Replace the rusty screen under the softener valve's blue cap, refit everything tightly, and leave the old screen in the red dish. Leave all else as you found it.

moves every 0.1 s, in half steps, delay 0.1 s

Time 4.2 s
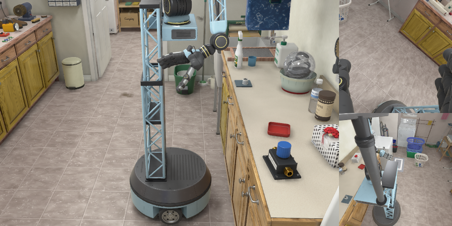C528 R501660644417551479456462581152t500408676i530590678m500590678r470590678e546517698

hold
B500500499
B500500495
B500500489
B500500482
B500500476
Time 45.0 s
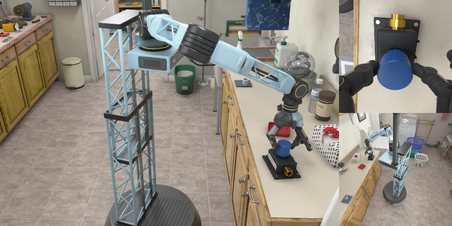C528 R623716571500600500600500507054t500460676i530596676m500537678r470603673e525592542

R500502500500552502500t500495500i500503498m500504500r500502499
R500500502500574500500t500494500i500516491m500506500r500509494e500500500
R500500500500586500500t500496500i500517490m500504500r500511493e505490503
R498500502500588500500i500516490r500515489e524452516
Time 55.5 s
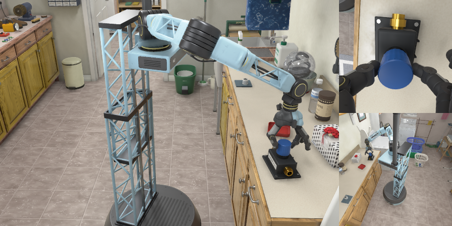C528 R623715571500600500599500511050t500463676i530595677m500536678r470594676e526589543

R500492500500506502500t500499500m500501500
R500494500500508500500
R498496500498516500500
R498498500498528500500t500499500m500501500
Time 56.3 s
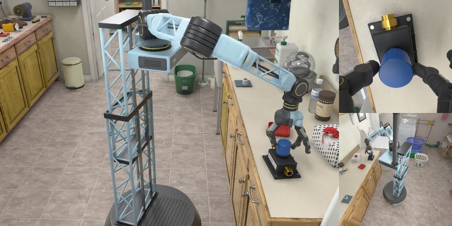C528 R623714571500600500595500468059t500458676i530601673m500541678r470601673e528585544

R500498500500590500500i500516489m500501500
R498502500500588500500i500511491r500511492
R500500500500588500500i500508493r500507494
R500500500500588502500i500505496r500506495
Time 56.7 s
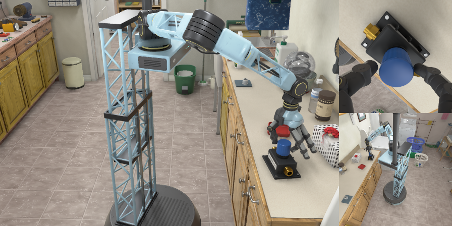C528 R623714571500600500558500419063t500456676i530620661m500543678r470619662e530581546

R500498502500588502500
R500500500500588500500
R500500500500588500500
R500500500500586500500e507486507
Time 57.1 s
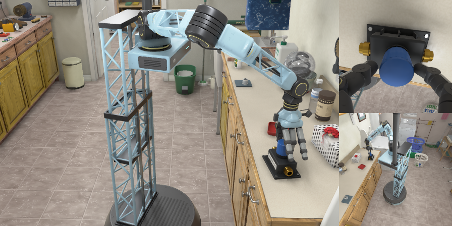C528 R623714571500600500500500400063t500456676i530625657m500543678r470625657e532578548

R500500502498586500500
R498500500498588500500
R500498500500588500500
R500498498500588500500
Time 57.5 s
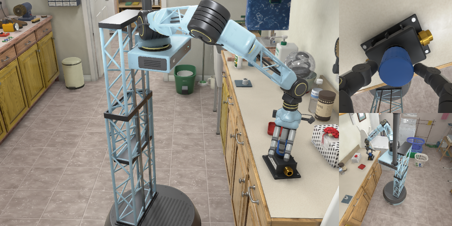C528 R623714571500600499442499418063t500456676i530624657m500543678r470625657e534574550

R500500500500590502500
R500500502500590502500e515486511
R500500500500592500500
R498500500498592500500
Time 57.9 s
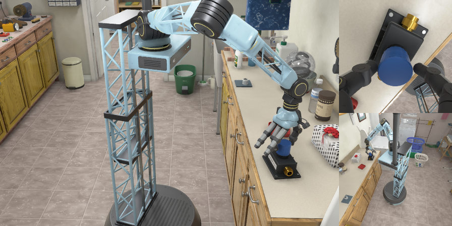C528 R623714571500600500405500468063t500456676i530624657m500543678r470625657e537570552

R498498500498592500500
R500500502500590502500
R500500498500590502500
R500500498500592500500
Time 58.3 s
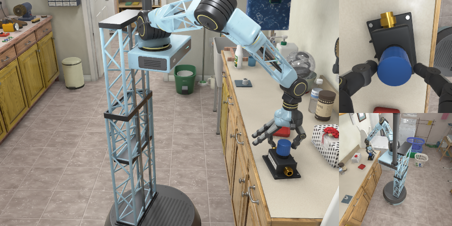C528 R623714571500600500405500531063t500456676i530624657m500543678r470625657e541565556

R500498500498594500500
R500498502500596500500
R500500502500596502500
R500500498500596502500
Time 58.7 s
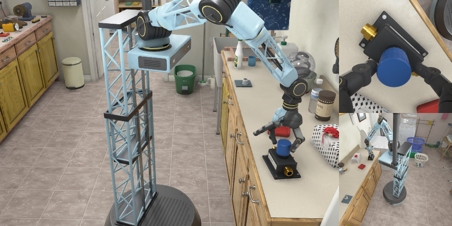C528 R623714571500600500444500583063t500456676i530624657m500543678r470625657e545560561

R500500500498596502500
R500498500498598500500
R500500500498598500500
R498500500500598500500
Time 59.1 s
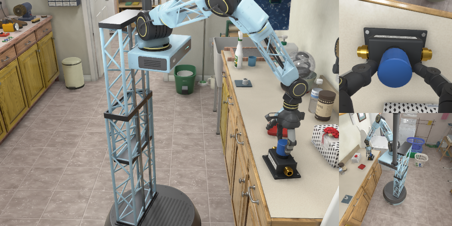C528 R623714571500600500509500600063t500456676i530624657m500543678r470625657e551554568

R498500498500598500500
R498500500500594500500
R500498500500594502500
R500500500500600502500
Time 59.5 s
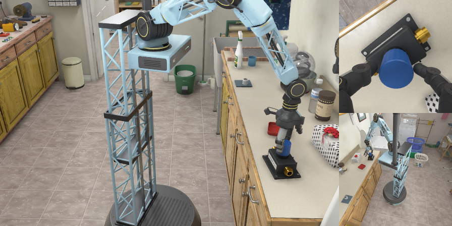C528 R623714571500600500570500572063t500456676i530624657m500543678r470625657e557550575

R500500498498600500500
R500500500498568500500
hold
hold
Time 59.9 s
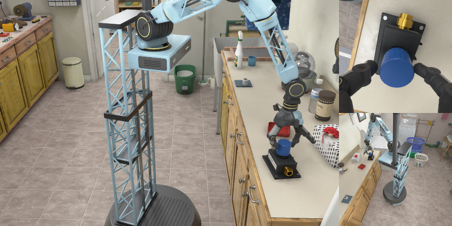C528 R623714571500600500597500523063t500456676i530624657m500543678r470624657e562547581

hold
R500498502500496500500t500503500m500496500
R501498504500492500500t500505500m500495500
R501498504500488500500m500495500
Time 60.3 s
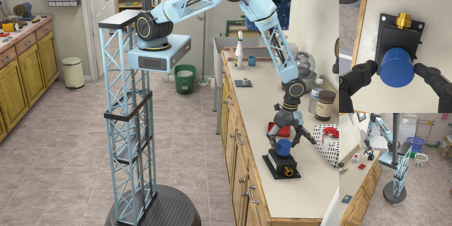C528 R623714571500600500597500524061t500457676i530624657m500541678r470624657e561547581

R500498502500484500500t500505500m500495500
R500498502500478500500t500501500m500499500
R500498502500466500500t500508498i500499501m500487497r500499501
R500500500500436500500t500519495i500496504m500471491r500496504
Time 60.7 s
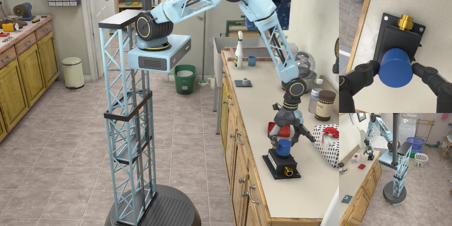C528 R623713572500600500593500537054t500461676i530624657m500538678r470624657e560548580

R500502500502406500500t500529491i500492507m500458484r500492507
R500500500502392500500t500526492i500491507m500463486r500491507
R502500500502394500500t500525493i500492506m500466488r500492506
R502500500500396498500t500523494i500492506m500468490r500492506
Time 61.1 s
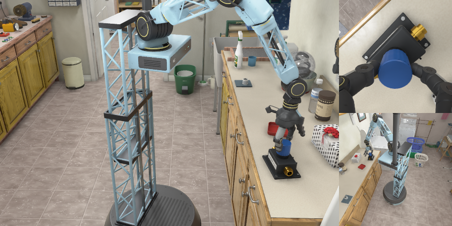C528 R623714571499600500553501585049t500462675i530616665m500534677r470616664e554552571

R502500502502398498500t500522494i500492505m500470490r500492505
R502500502502398498500t500521495i500492505m500471491r500492505
R505500503502400500500t500520495m500472492r500494504
R505500505502402500500i500493504m500473492r500493504
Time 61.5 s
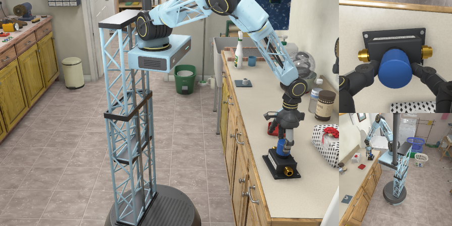C528 R623714571500600500485500599049t500462675i530606671m500535678r470606671e547557564

R503500505502404500500t500519495m500474492
R503500505502404498500i500495503r500497501e471534467
R501500506502404500500i500496502r500497501
R501500506502406500500r500497501
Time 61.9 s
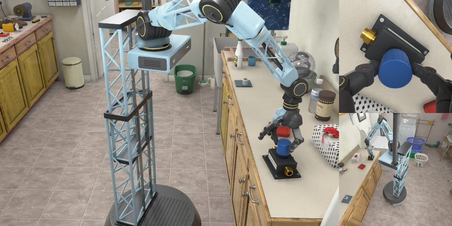C528 R623713571500600499426500568049t500462675i530600674m500535678r470601674e542564557

R502500508502406500500r500496502
R500500508502408500500i500498500m500475493r500496502
R499502506502408500500
R497504505502410500500i500498501
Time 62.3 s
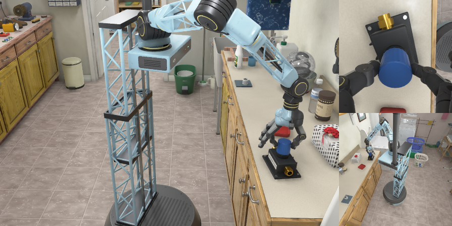C528 R623713571500600500400500509049t500462675i530597675m500535678r470596676e538569553

R497502505500410500500
R497502505500410500500
R497502505502410500500
R496502503502410500500
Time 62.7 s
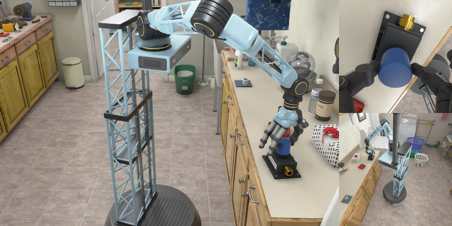C528 R623713571500600499414499448050t500462675i530596676m500535678r470595676e535573550

R496502503502410500500
R497502505502410500500
R496502503500410500500
R496502503500408500500
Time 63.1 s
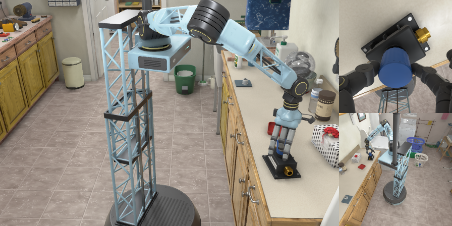C528 R623713571500600500462500408050t500462675i530596676m500535678r470595676e532576548

R496502503500410502500
R496502503502410502500e485522489
R496502503502412500500
R496502501502414500500
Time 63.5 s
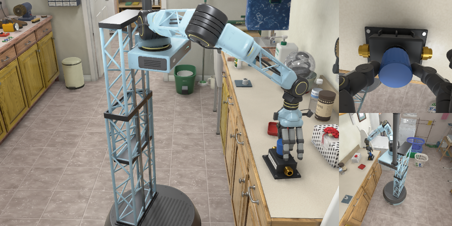C528 R623713571500600500524500403050t500463675i530596676m500535678r470595676e530580546

R496502501500414500500
R496502503500414502500
R496502501500412502500
R496502501500412500500t500517496i500499500r500499500e488518492
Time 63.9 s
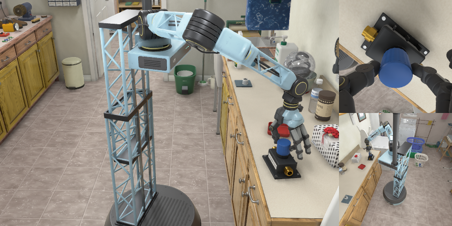C528 R623713571500600500575500434050t500463675i530596676m500536678r470595676e529583545

R496500501500414500500
R496502501500414500500e484528489
R498500500500414502500
R498498500500434502500e491518494
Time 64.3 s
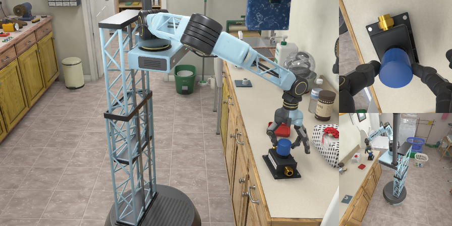C528 R623713571500600500599500489050t500463675i530594676m500536678r470594676e526588543

R498494500500466502500
R498494500500492500500
hold
hold
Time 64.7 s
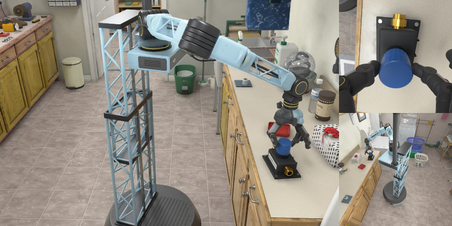C528 R623712571500600500599500511050t500463675i530594676m500536678r470594676e525588543

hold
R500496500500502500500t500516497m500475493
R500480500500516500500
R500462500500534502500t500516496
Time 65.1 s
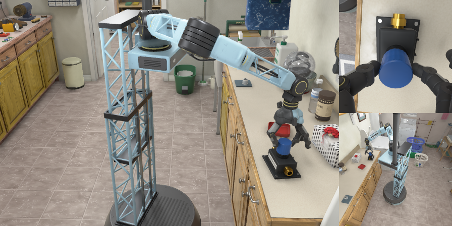C528 R623712571500600500600500510050t500463676i530594676m500536678r470594676e525587543

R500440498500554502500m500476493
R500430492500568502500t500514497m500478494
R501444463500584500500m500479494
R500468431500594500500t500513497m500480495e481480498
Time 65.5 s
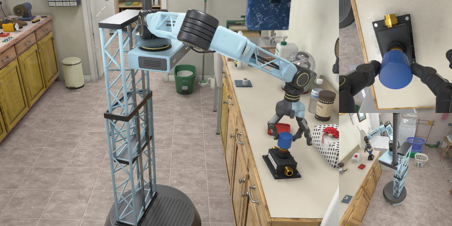C528 R623700570500600500596500471049t500463676i530594676m500535678r470594676e523577544

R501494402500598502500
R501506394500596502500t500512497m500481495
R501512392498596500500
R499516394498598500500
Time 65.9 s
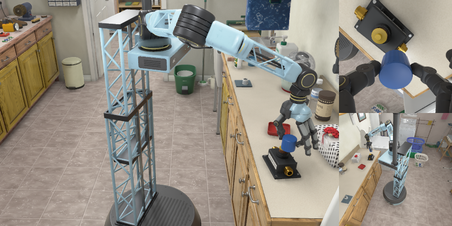C528 R623699551499600501556501417049t500463676i530594676m500535678r470594676e520578543

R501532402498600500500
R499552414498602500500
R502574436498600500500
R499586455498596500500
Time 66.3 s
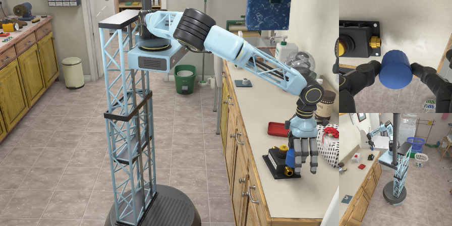C528 R623706532499600501488501401049t500463676i530595676m500535678r470594676e523584543

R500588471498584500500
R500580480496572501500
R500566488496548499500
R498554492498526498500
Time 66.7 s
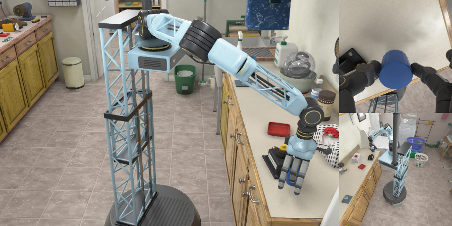C528 R623723526499600501437500422049t500463676i530595676m500535678r470594676e528593544

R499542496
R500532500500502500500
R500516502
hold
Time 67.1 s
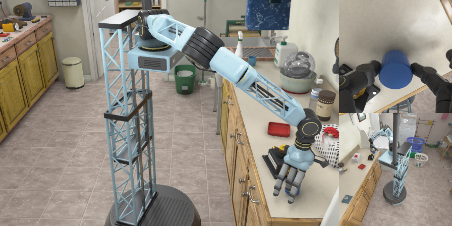C528 R623731525499600501432500427049t500463676i530595676m500535678r470594676e529597544

hold
hold
hold
R500502502
R500506500
